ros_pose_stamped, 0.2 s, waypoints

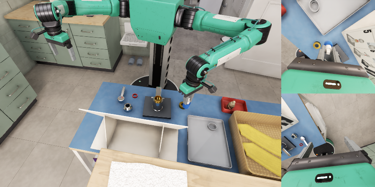R 699 -239 302, 0 0 -100, 0 -100 0, 110. L 589 403 152, 0 1 -100, 86 -52 0, 22. Camera 1162 432 759, -61 -31 -72, -44 90 -1
right_pose: {position: {x: 0.6991, y: -0.2391, z: 0.3016}, orientation: {x: 1.000, y: 0.000, z: -0.001, w: 0.001}}
right_gripper: {position: 0.1100}
left_pose: {position: {x: 0.5891, y: 0.4033, z: 0.1519}, orientation: {x: -0.871, y: -0.492, z: -0.003, w: 0.004}}
left_gripper: {position: 0.0219}

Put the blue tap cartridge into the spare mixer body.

right_pose: {position: {x: 0.6991, y: -0.2392, z: 0.3017}, orientation: {x: 1.000, y: 0.000, z: -0.001, w: 0.001}}
left_pose: {position: {x: 0.5934, y: 0.3720, z: 0.1619}, orientation: {x: -0.908, y: -0.418, z: -0.003, w: 0.004}}
left_gripper: {position: 0.0000}
